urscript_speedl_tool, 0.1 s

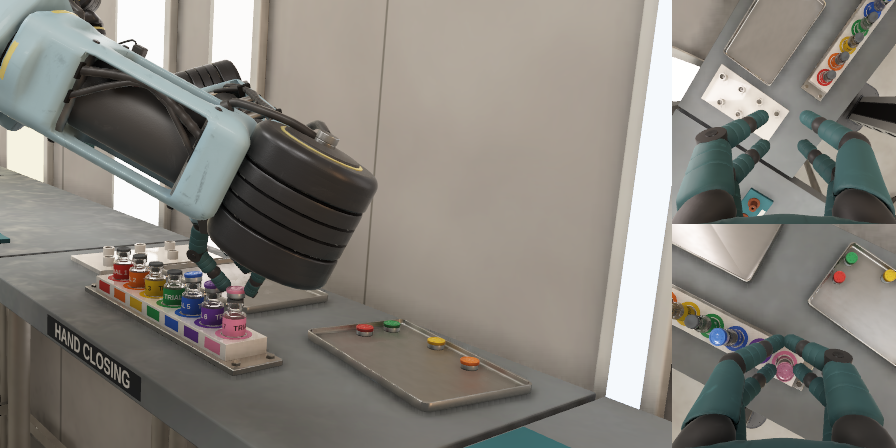R -90 237 930, 16 90 40, 92 0 -38, 0, tips 19 -6 130, 19 7 130, -19 18 131, -19 -16 131. L -333 127 1250, 25 97 -8, -27 -1 -96, 31, tips 19 24 131, 19 -24 131, -19 -24 131, -19 24 131. Base. Camera 332, 1 18 98, 100 -7 0

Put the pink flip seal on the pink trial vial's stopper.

speedl(in_tool([-0.005, 0.000, 0.018, 0.00, 0.00, 0.00]), a=5) # right
rq_move(254) # right
set_thumb([0.000, 0.000, 0.000]) # right
set_index([0.000, 0.000, 0.000]) # right
set_middle([0.000, 0.000, 0.000]) # right
set_ring([0.000, 0.000, 0.000]) # right
speedl(in_tool([0.000, 0.000, 0.000, 0.00, 0.00, 0.00]), a=5) # left
rq_move(184) # left
set_thumb([0.000, 0.000, 0.000]) # left
set_index([0.000, 0.000, 0.000]) # left
set_middle([0.000, 0.000, 0.000]) # left
set_ring([0.000, 0.000, 0.000]) # left
set_base([0.000, 0.000, 0.00])
